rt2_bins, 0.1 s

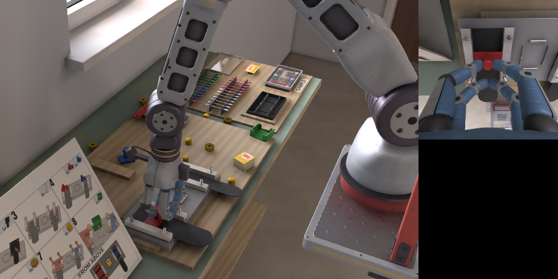R 670 163 74, 0 0 -100, 2 -100 0, 12, tips 18 -15 146, 18 14 146, -18 5 143, -18 -7 143. Camera 245 1003 899, 30 -77 -56, -91 -40 6

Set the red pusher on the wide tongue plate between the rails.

0 128 128 128 128 128 128 255 128 125 129 128 133 130 128 131 129 128 126 129
